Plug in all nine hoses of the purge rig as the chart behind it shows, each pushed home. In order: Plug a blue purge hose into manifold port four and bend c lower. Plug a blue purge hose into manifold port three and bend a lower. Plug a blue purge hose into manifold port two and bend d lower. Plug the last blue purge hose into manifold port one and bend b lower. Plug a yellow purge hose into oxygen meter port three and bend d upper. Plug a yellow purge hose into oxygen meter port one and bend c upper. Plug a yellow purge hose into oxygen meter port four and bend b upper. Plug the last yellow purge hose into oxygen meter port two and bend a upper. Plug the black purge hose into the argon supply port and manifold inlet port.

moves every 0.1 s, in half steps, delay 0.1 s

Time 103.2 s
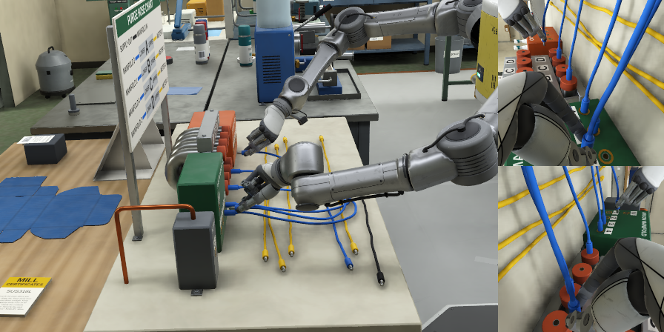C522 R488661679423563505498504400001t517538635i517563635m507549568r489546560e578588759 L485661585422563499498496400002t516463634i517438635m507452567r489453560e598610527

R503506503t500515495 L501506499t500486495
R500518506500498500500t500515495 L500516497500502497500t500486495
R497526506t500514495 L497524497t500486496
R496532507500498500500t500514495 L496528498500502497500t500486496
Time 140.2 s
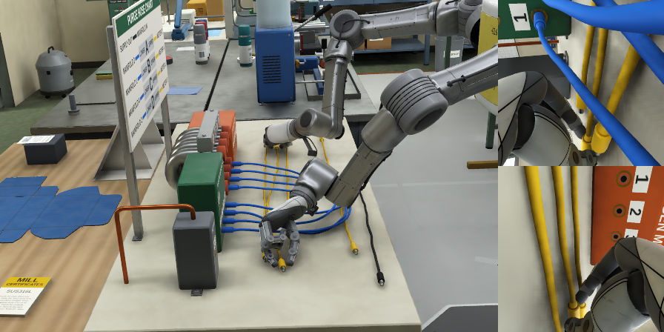C522 R510679735497557582400496499009t516533634i517568636m507547581r489544571e573588748 L507679550506557418599505510006t516466634i517433635m507453580r490457571e576590547

Ri500495500 L503502497
R501502504t500504500i500495500 Lt501494500i500503501
Rt501504500i501494500 Lt501494500i500504501
Rt500502500i500498500 Lt501492498i501505498m500500499
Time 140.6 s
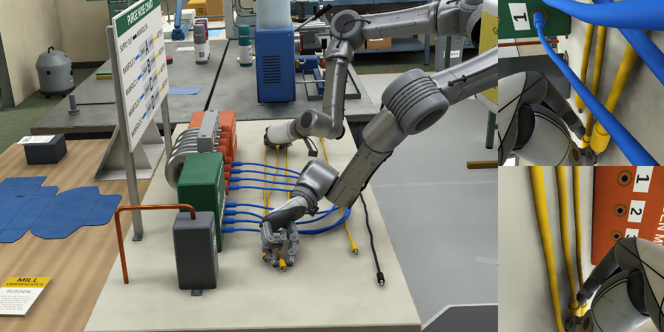C522 R510679735497557582400496499004t516535634i517563636m507547581r489544571e573588748 L507679550506557418599505510003t516464635i517435636m507453580r490457571e576590547

Rt501511497i502489496m500500498r500500499 Lt502481493i503516493m500500497r500499498
Rt503523491i504479490m500500496r500500497 Lt504470486i505526487m500500496r500500497
Rt504532486i506471485 Lt504468485i505526487r500500497
R501496501t504531487m500500497r500500497 L500496500t504467485i505527487m500500497r500500497
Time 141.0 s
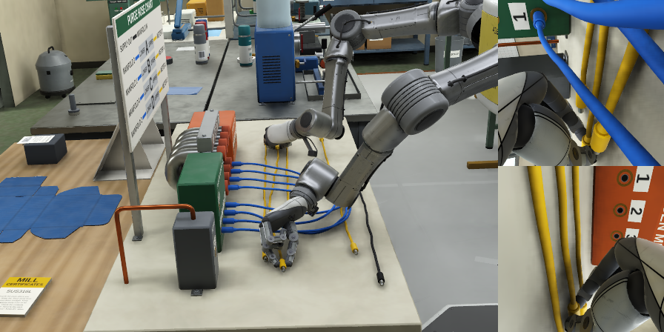C522 R510679735497557582400496499002t516536634i518560635m507547579r489544570e573588748 L507679549506557418599505510001t516462635i518438635m507453578r490456569e576590547

R503490500t503530487m500500497r500500497 L500488500t503468486m500500497r500500497
R503476500t503527489i505475488m500500497r500500497 L503476500t503472488i505524489m500500497r500500497
R503464500t502519493i503482493m500500497r500500497 L506464500t502480493i503516494m500500497r500500497
R504460502t501514496i502487496m500500497r500501497 L504460502t501485495i502511496m500500497r500499497
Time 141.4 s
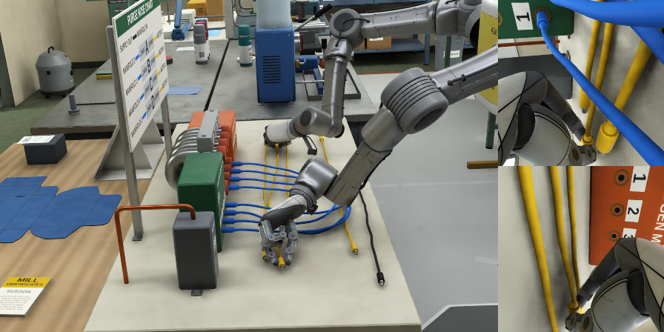C522 R510677735497557582400496499001t516537634i517560635m507547575r489544566e573587749 L506677549506557418599504510000t517462634i517438635m507452574r490457565e577588546

R504464502t501514496m500500497r500501497 L503462500t501485495m500500497r500499497
R501478501t501514496i502486495m500500497r500501497e497488497 L501478501t501485495i502512496m500500497
Rt501514496m500500497e496496493 Lt501485495m500500497r500499498
Rt501515495m500500497r500501498 Lt501485495m500499497
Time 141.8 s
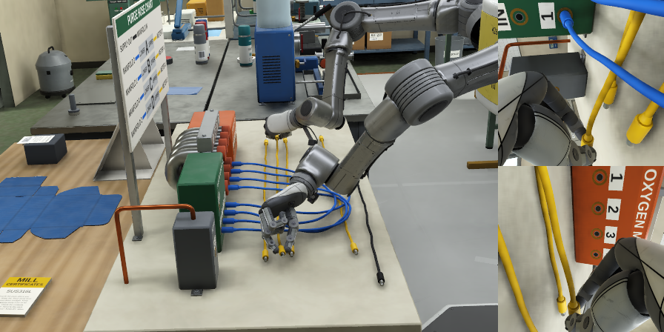C522 R510670735497558582400496499002t516536634i517561636m507548571r489545562e574582751 L507670550506558418599505510001t517462634i517437635m507452571r490456562e578584544

Rt501515495m500501497 Lt501485495r499499499
Rt501515495r500501499 L503496500t501485495i502513495r499498499
Rt501515496 Lt501486495
Rt501515496r500501500 L504496499t501486495
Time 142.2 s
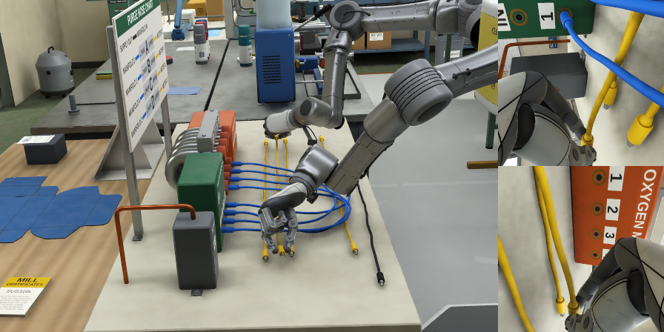C522 R510670735497557582400496499002t516536634i517561636m507549568r489546560e573581751 L507670550506557418599505510001t517461634i518436635m507451568r489454560e578584544

R504498502t501515496 Lt501485496
Rt501515495 Lt501485496
Rt501515495 Lt501485496
Rt501515495 Lt501485495
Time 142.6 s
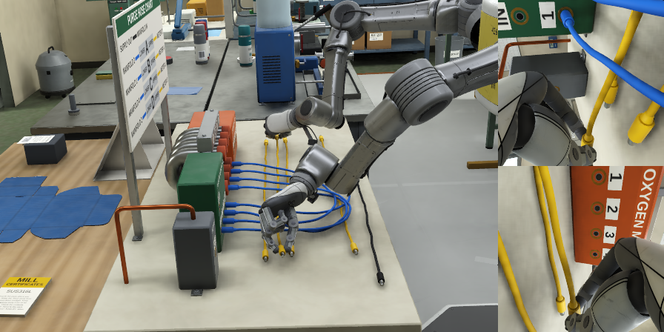C522 R510670735497557582400496499002t516536635i517561636m507549568r489547560e573581751 L507670549506557418599505510001t517461635i518437635m507451568r489453560e578584544

Rt501515495 Lt501485495
Rt501515495 Lt501485495
Rt501515495 Lt501486495
Rt501515496 Lt501486495
Rt501514496 Lt501486495
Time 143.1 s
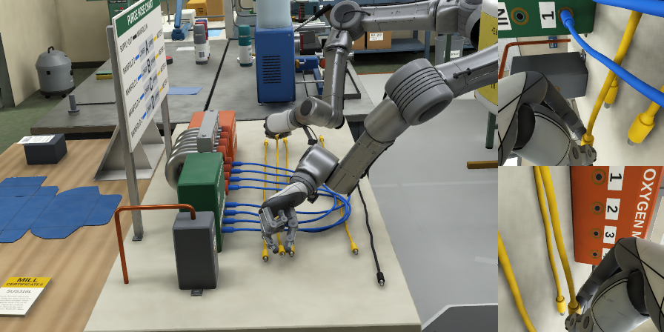C522 R510670735497557582400496499002t516536634i517561636m507549568r489547560e573581751 L507670549506557418599505510001t517461635i518436635m507451568r489453560e578584544

Rt501515495 Lt501485495
Rt501515495 Lt501485495
Rt501515495 Lt501486495
Rt501515495 Lt501486495
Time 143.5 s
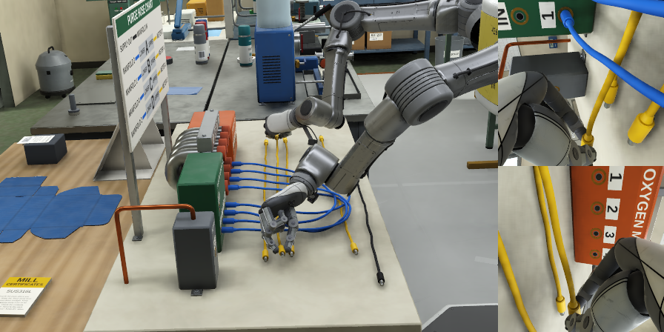C522 R510670735497557582400496499002t516536634i517561636m507549568r489547560e573581751 L507670549506557418599505510001t517461634i518436635m507451568r489453560e578584544

Rt501515495 Lt501486495
Rt501515495 L504496502t501485495
R516494502t501515496 L517492500t501485496e500490500
R534488501t501515496 L534488498t502485496
R557486499t501515496 L555486497t502484495i502514495
R576488499t502517494i503484494e508490517 L572488498t502481493i502518494
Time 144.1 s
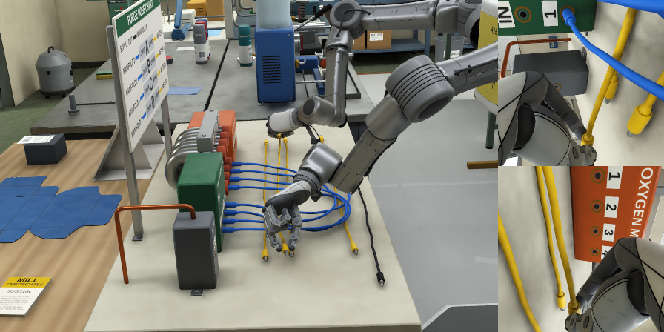C522 R514669735497558582400496499002t516536635i517561636m507549568r489547560e574580753 L510669549505558418599505510001t517461635i518436635m507451568r489453560e579582542

R592492501t502521492i504481491 L591492497t503478491i503521492
R602496500t502524491i504478490 L602496494t503475490i504524490e524496467
R608500500t503526490i504474488e512512522 L608498495t503473488i505527487e526498467
R610500500t503528488i502471486e509514516 L608498497t504471487i506530486e528502468
